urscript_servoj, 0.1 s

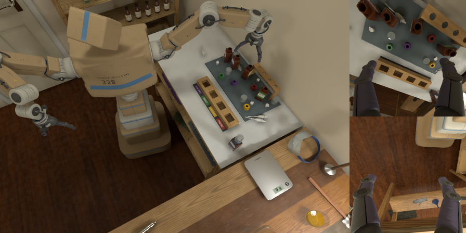R joints -13 140 24 126 -58 37 65, 301 -362 185, 0 0 -100, 0 100 0, 126, tips 0 -74 146, 0 74 147. L joints -9 140 -64 62 -30 76 -57, 134 743 264, 0 0 -100, 74 67 0, 126, tips 0 75 146, 0 -74 147. Torso joints 476. Base. Camera 823 144 1145, -42 10 -90, 25 97 -1
servoj([-0.2343, 2.4423, 0.4105, 2.1976, -1.0068, 0.6501, 1.1284]) # right
rq_move(0) # right
set_thumb([0.000, -0.074, 0.146]) # right
set_index([0.000, 0.074, 0.147]) # right
servoj([-0.1494, 2.4456, -1.1172, 1.0742, -0.5215, 1.3285, -1.0012]) # left
rq_move(0) # left
set_thumb([0.000, 0.075, 0.146]) # left
set_index([0.000, -0.074, 0.147]) # left
set_torso([0.476])
set_base([0.000, 0.000, 0.0000])

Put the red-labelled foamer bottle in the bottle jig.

servoj([-0.1308, 2.4471, -1.1305, 1.0945, -0.5234, 1.3129, -1.0099]) # left
rq_move(30) # left
set_thumb([0.000, 0.063, 0.146]) # left
set_index([0.000, -0.062, 0.147]) # left
set_base([0.000, 0.000, 0.0003])
